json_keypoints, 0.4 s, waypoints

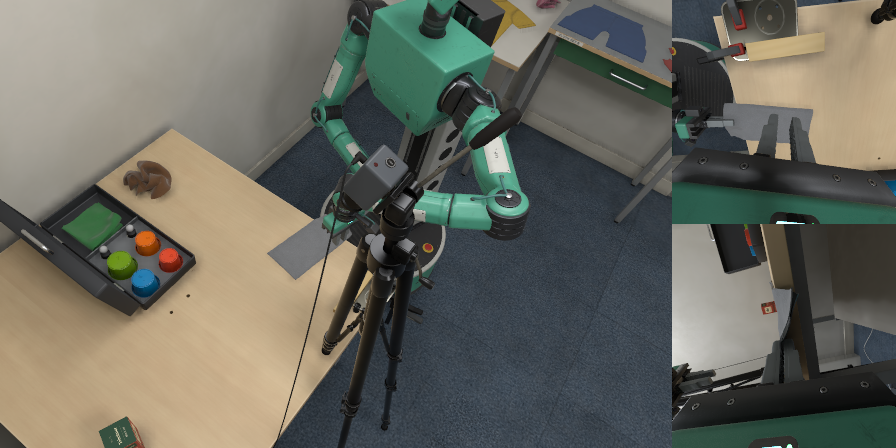R 412 130 4, 98 18 -9, -9 -1 -100, 3. L 545 281 221, 0 -1 -100, 100 6 0, 16. Base. Camera 1129 855 1418, -41 -42 -81, -81 58 11
{"right": {"points": [294.9, 108.4, 15.6, 413.5, 129.9, 15.8, 411.4, 129.6, -6.8]}, "left": {"points": [544.5, 281.9, 340.5, 562.6, 282.1, 220.6, 526.8, 279.8, 220.5]}, "base": [0.0, 0.0, 0.000]}

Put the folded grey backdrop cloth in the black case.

{"right": {"points": [300.6, 104.9, 43.4, 418.4, 130.1, 44.4, 416.7, 129.8, 23.0]}, "base": [-0.1, 0.2, 0.000]}
